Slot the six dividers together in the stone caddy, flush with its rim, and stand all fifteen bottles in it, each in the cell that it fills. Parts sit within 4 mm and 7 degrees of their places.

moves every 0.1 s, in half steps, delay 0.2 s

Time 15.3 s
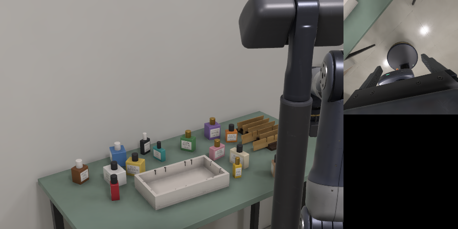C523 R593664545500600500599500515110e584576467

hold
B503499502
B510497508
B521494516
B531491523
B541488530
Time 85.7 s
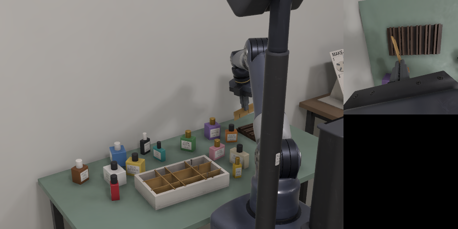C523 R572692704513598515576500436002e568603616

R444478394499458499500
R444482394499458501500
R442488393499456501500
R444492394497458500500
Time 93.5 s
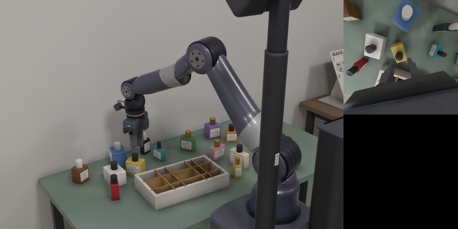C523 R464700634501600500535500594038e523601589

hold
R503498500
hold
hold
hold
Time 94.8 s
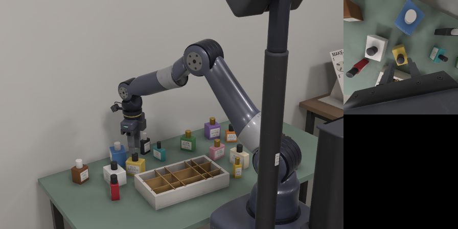C523 R463701634501600500534500594038e522602589

R503534500
R503528500
R503518500
R503510500
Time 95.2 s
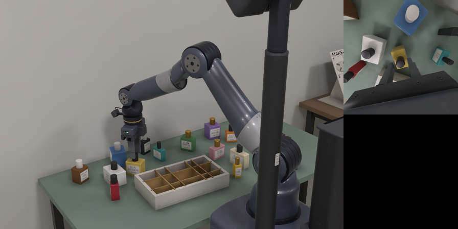C523 R463708634501600500534500594038e520604591

R503502500
hold
R503496500501500501462
hold
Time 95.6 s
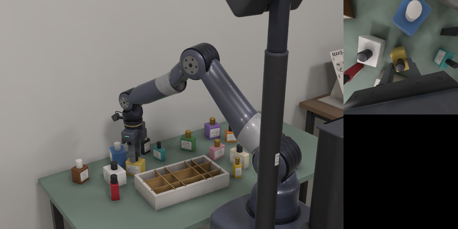C523 R464710634501600500534500594038e519605591

hold
hold
hold
hold
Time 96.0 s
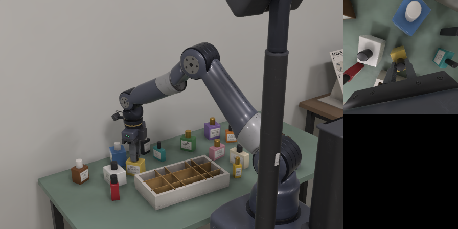C523 R464710634501600500534499594023e520605591

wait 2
R501486499
R503470497500498500500
R509444487500488500500
R517426475499476501500
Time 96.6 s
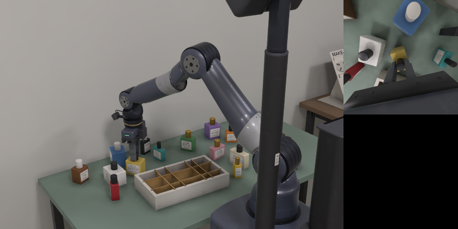C523 R464707634501600500534499594023e520603590

R527428457499460501500
R533444444500448500500
R537462437500444500500
R539474438500444500500
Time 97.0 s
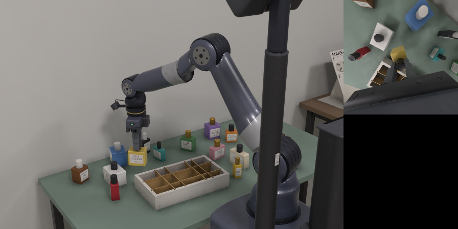C523 R469692624500600500500500600023e529594582

R535486443499448499500
R532496446499450499500
R527506454500460500500
R522512466500470500500
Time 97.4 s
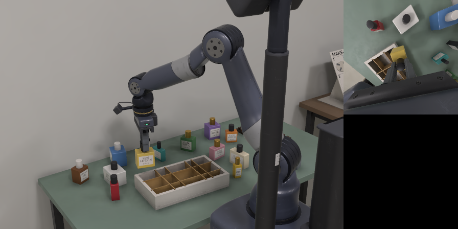C523 R475690612501600500466500594023e536587574

R513516482500482500500
R505518494
hold
R503502500
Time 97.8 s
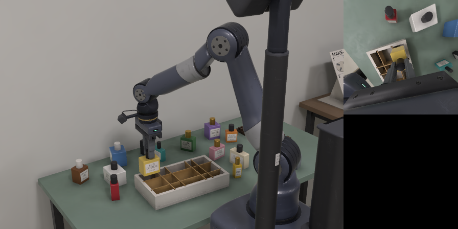C523 R478694608500600500452500588023e537586572

R503498500500500500500
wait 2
R503502500
R503506500
R501510499
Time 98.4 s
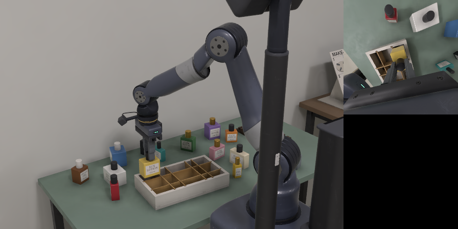C523 R478694607500600500452500588023e537586572

R500510500
R501508501
R503508500
R503510500
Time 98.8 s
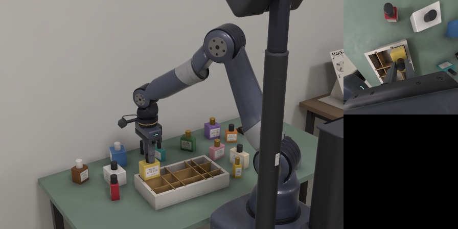C523 R478697607501600500452500588023e536587573

R503510500
R503510500
R501508501
R501508501
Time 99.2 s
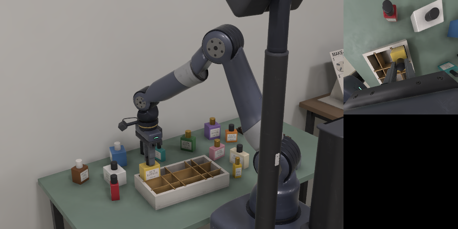C523 R478700607501600500452500588023e534588574

R503508500
R501510499
R501510499
R503508500
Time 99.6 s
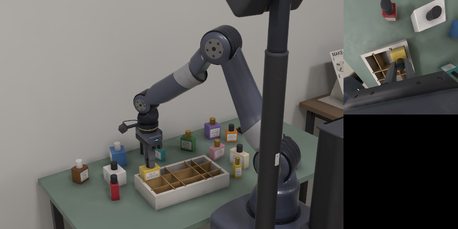C523 R478702607501600500452500588023e533588574

R503508500
R503510500
R503510500
R501506501
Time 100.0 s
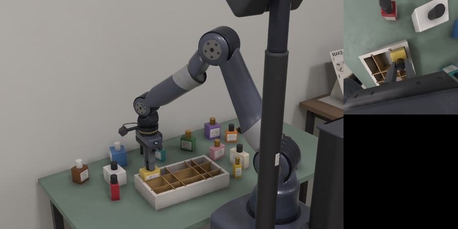C523 R478705607501600500452500588023e532589575

R501504501
R503504500
hold
R501500499
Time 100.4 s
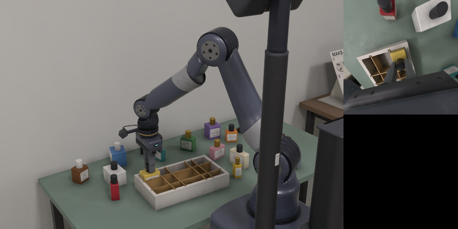C523 R478706608500600500452500588023e531590575

R501500499500500500500
R503500500500500500510
R503500500500500500506
hold
hold
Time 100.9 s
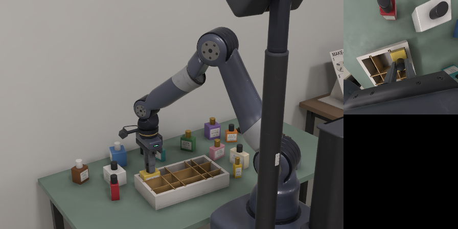C523 R478706607500600501452500588031e531590575

hold
R501490501
R501474501
R507462501
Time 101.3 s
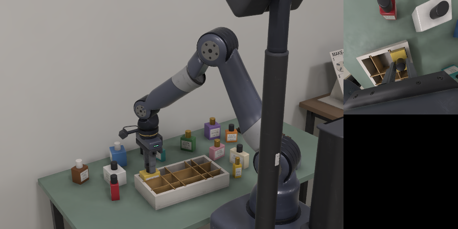C523 R478706608501600501452500588029e531590575

R519456503
R547462510500502500500
R582468519500506500500
R609476527500508500500
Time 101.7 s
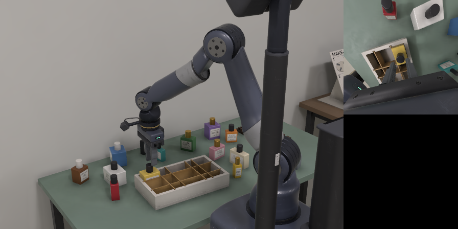C523 R482697608500600501452499588029e538585573

R620484531500508500500
R625492531500508500500
R625498531499508499500
R625502531500508497500
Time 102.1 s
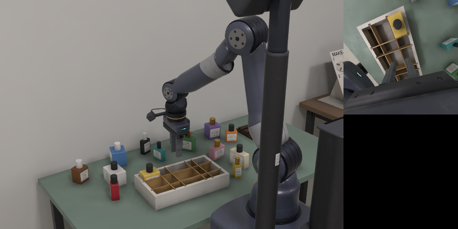C523 R508694614500600501458499591029e554580569

R625506531501508499500
R625510531501506499500
R622516531500506497500
R604520528500506497500
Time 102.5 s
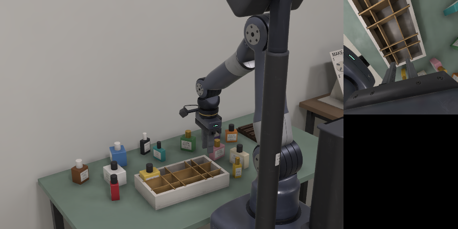C523 R535695620500600500463500593029e565577567

R589524523500506500500
R561524516501504499500
R533522508
R516514503
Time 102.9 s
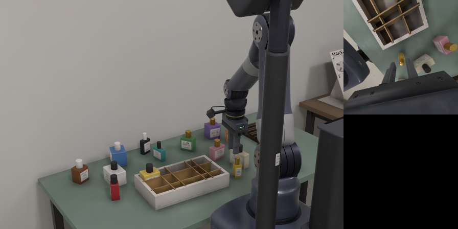C523 R555700625500600500467500594029e568578570

R507506501500502500500
hold
R500500500
hold
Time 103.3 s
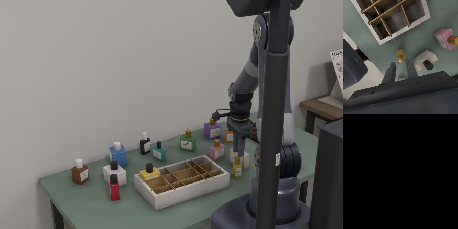C523 R556702625500600500468500595029e568578572

hold
R500500500
R499500501
R499500501
hold
R500500500
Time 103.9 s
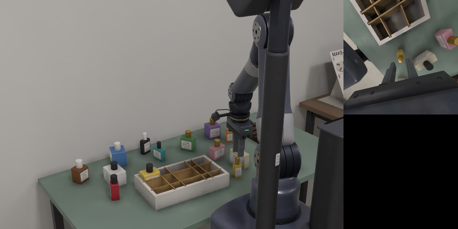C523 R556702625500600500468500595029e568578572

hold
R500502500
R500510500
R500520500
R500530500
R501536499
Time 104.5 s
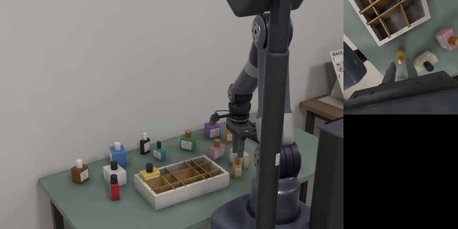C523 R556705625500600500468500595029e568579574

R501530499
R501518501
R500508500
hold
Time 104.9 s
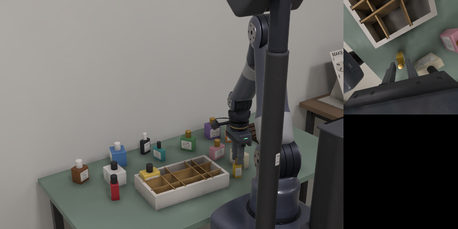C523 R556711625500600500468500595029e566581580

hold
R501500501500500500471
hold
hold
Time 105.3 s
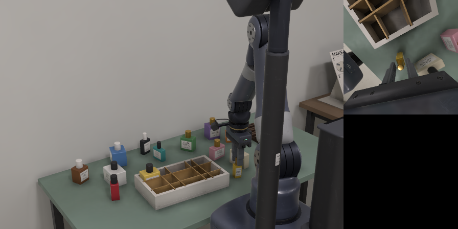C523 R556711625500600500468500595023e566581581

R501498499
hold
hold
R500498500
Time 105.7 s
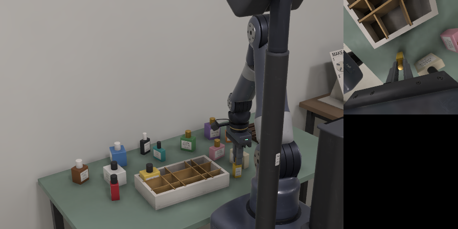C523 R556711625500600500468500595014e566581581

R500486500
R499470499500504500500
R490448491500516500500
R479434484500530500500
R469438475500544500500
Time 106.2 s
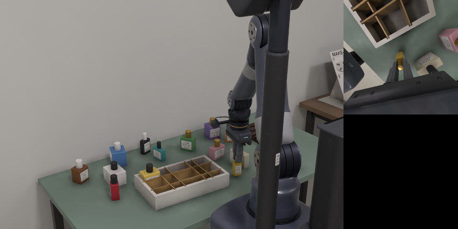C523 R555706625500600500471500596014e567579574

R461450471500554500500
R458464469500558500500
R458474469499560501500
R458482469499560501500
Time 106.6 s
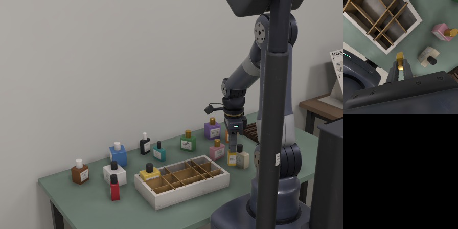C523 R548694620501600501506499600014e569576561

R459486471499558501500
R458490469499560501500
R458496469500560500500
R460502470500558500500
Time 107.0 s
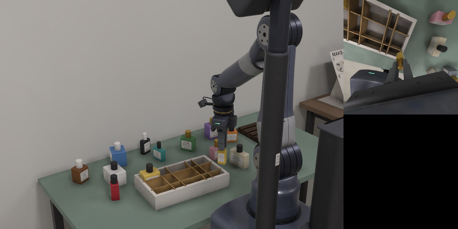C523 R538690613501600500549500587014e570576557

R464506474499554501500
R469514478499546501500
R476520482500534500500
R488522489500520500500
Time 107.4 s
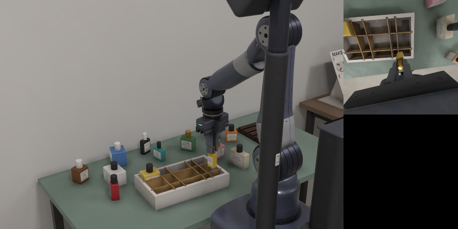C523 R530691607501600500580499559014e568576558

R497520497
R500512500
hold
hold
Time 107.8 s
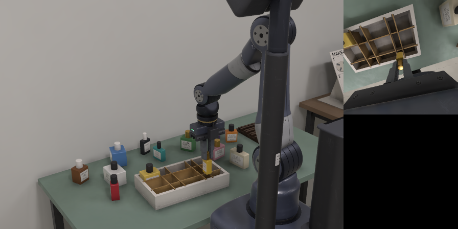C523 R527695605501600499587499549014e565577560

R501500499
R501504499501502501500
R500508500
R500510500
R500512500
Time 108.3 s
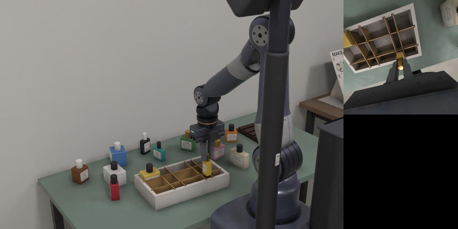C523 R527696605501600500588499548014e565577561

R500510500
R503510500
R503510500
R501510501
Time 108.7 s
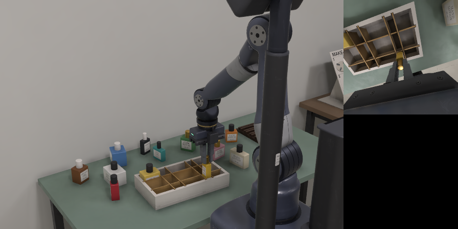C523 R526699605501600500588499548014e563577562

R500510500
R500510500
R500512500
R501512501
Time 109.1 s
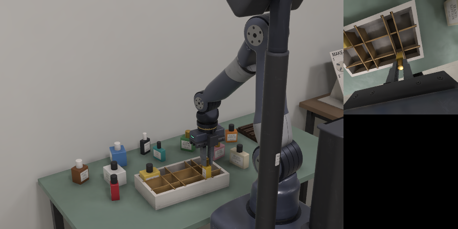C523 R527701605501600500588499548014e562577564

R501510501
R503510500
R501510499
R500510500
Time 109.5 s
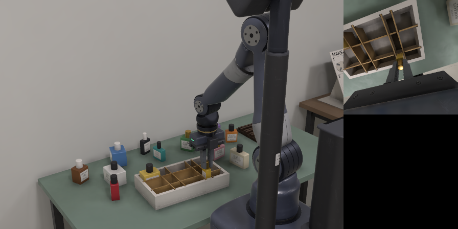C523 R527704605500600500588499548014e560578566

R500510500
R503510500
R503510500
R500508500
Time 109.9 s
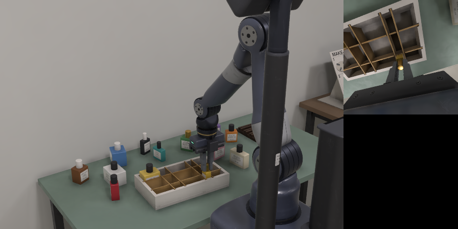C523 R527706605501600500588499548014e558579568

R500506500
hold
hold
R500500500
